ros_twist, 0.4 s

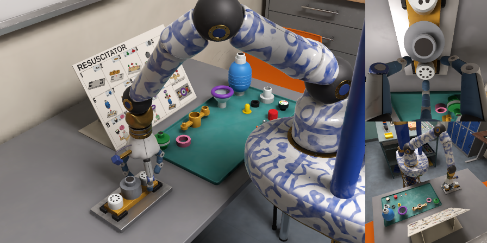R 429 268 50, 0 1 -100, 85 -53 -1, 68, tips 0 -42 146, 36 21 147, -37 21 146. Base. Camera -248 896 833, 54 -64 -55, -78 -63 -3

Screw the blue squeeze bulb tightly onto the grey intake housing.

twist: {linear: {x: -0.001, y: -0.004, z: 0.063}, angular: {x: 0.00, y: 0.00, z: 0.00}}
gripper: {position: 0.070}
thumb: {thumb_x: 0.000, thumb_y: 0.000, thumb_z: 0.000}
index: {index_x: 0.000, index_y: 0.000, index_z: 0.000}
middle: {middle_x: 0.000, middle_y: 0.000, middle_z: 0.000}
cmd_vel: {linear: {x: 0.000, y: 0.000}, angular: {z: 0.000}}
